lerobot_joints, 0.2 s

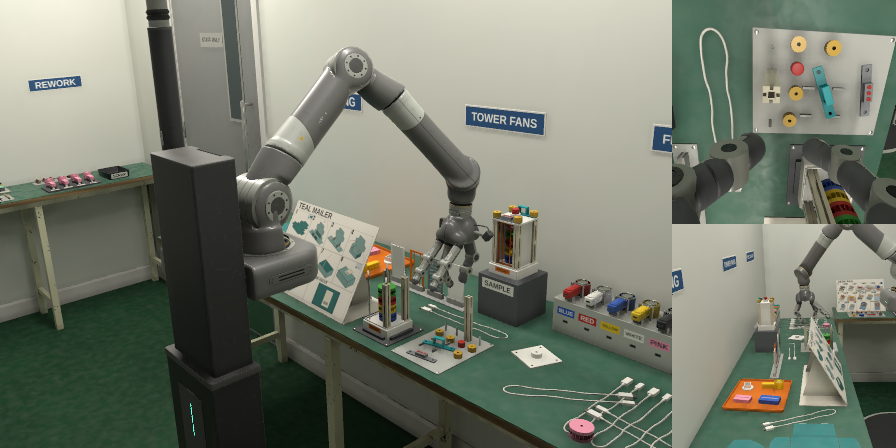R joints -7 42 -29 104 14 51 129, 564 -144 182, -6 1 -100, -100 -1 6, 29, tips 0 -27 176, 30 124 157, 0 25 178, -30 125 156. Torso joints 864. Base. Camera -709 -1259 881, 59 75 -31, 78 -63 -4
{"j1.pos": -7.3, "j2.pos": 42.5, "j3.pos": -29.3, "j4.pos": 104.4, "j5.pos": 14.1, "j6.pos": 51.2, "j7.pos": 129.1, "grip.pos": 19, "thumb_x.pos": 0.0, "thumb_y.pos": -27.3, "thumb_z.pos": 175.9, "index_x.pos": 30.3, "index_y.pos": 124.2, "index_z.pos": 157.0, "middle_x.pos": 0.0, "middle_y.pos": 25.2, "middle_z.pos": 178.2, "ring_x.pos": -30.3, "ring_y.pos": 125.1, "ring_z.pos": 156.4, "t1.pos": 864.4, "forward.pos": 0.0, "left.pos": 0.0, "turn_left.pos": 0.0}

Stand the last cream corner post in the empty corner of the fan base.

{"j1.pos": -4.0, "j2.pos": 44.9, "j3.pos": -28.9, "j4.pos": 101.5, "j5.pos": 14.7, "j6.pos": 51.3, "j7.pos": 126.7, "grip.pos": 19, "thumb_x.pos": 0.0, "thumb_y.pos": -27.5, "thumb_z.pos": 175.8, "index_x.pos": 30.3, "index_y.pos": 123.8, "index_z.pos": 157.1, "middle_x.pos": 0.0, "middle_y.pos": 25.3, "middle_z.pos": 178.1, "ring_x.pos": -30.3, "ring_y.pos": 125.2, "ring_z.pos": 156.3, "t1.pos": 864.4, "forward.pos": -0.2, "left.pos": 0.0, "turn_left.pos": 0.0}
